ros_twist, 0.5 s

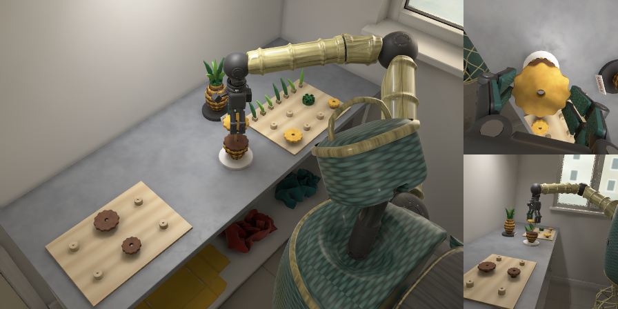R 697 -249 969, 0 1 -100, 80 -59 -1, 89. Base. Camera -132 499 1997, 51 -45 -73, -66 -75 -1

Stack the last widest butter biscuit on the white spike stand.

twist: {linear: {x: 0.001, y: -0.002, z: -0.077}, angular: {x: 0.03, y: 0.03, z: 0.00}}
gripper: {position: 0.086}
cmd_vel: {linear: {x: 0.000, y: 0.000}, angular: {z: 0.000}}
